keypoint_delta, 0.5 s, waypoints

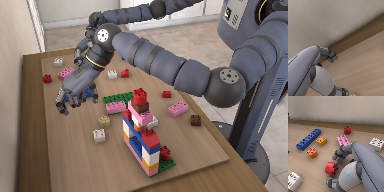R -220 546 912, 37 68 -63, -86 0 -51, 45, tips 15 17 124, 24 77 125, 6 77 125, -10 40 66, -21 39 60. L -183 474 563, 1 100 0, 87 -1 49, 76, tips 15 -1 124, 24 -92 126, 6 -92 125, -10 -40 66, -21 -39 60. Base. Camera 576, 1 62 79, 100 -1 0

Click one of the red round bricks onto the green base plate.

R502501497486500494513501510t500507500i500492500m500491500r500500499l500500500 L500500500503500502495500498t499501500m500500500r500500500l500500500 B500500500
